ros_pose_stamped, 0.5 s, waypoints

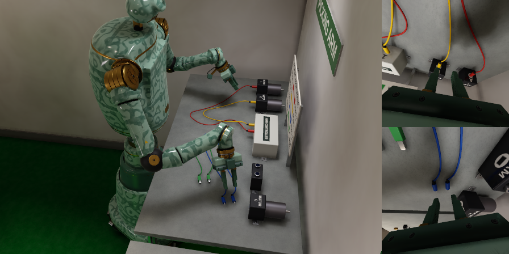R 482 -329 876, 22 -43 -88, 88 48 -2, 29. L 442 336 929, 55 7 -83, -12 99 0, 30. Base. Camera 522 -1309 1932, -15 77 -62, 98 19 -1
right_pose: {position: {x: 0.4819, y: -0.3287, z: 0.8761}, orientation: {x: 0.492, y: 0.834, z: -0.135, w: 0.210}}
right_gripper: {position: 0.0290}
left_pose: {position: {x: 0.4420, y: 0.3356, z: 0.9294}, orientation: {x: -0.060, y: 0.955, z: 0.016, w: 0.291}}
left_gripper: {position: 0.0295}
base: {forward: 0.0000, left: 0.0000, turn_left: 0.000}

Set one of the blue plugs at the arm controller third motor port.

right_pose: {position: {x: 0.4920, y: -0.3274, z: 0.8610}, orientation: {x: 0.542, y: 0.797, z: -0.160, w: 0.211}}
left_pose: {position: {x: 0.4205, y: 0.3378, z: 0.9376}, orientation: {x: -0.073, y: 0.951, z: 0.019, w: 0.298}}
base: {forward: 0.0002, left: 0.0000, turn_left: 0.000}
